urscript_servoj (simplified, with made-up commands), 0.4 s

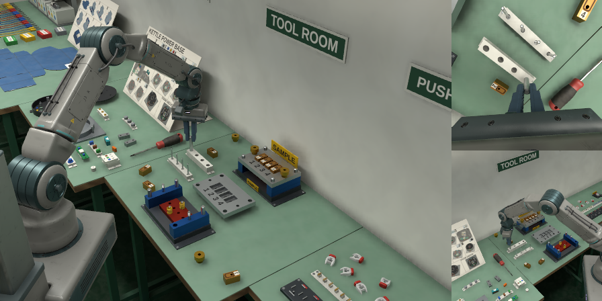R joints 12 49 -15 81 15 52 -30, 623 -223 76, 0 0 -100, 2 100 0, 11. Torso joints 511. Base. Camera -789 -606 943, 83 15 -53, 18 -98 0
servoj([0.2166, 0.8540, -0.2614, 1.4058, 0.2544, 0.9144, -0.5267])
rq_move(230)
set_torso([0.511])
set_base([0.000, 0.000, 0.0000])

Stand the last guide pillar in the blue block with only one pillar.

servoj([0.2167, 0.7941, -0.2693, 1.4309, 0.2414, 0.9484, -0.5291])
rq_move(255)
set_base([0.000, 0.000, -0.0004])
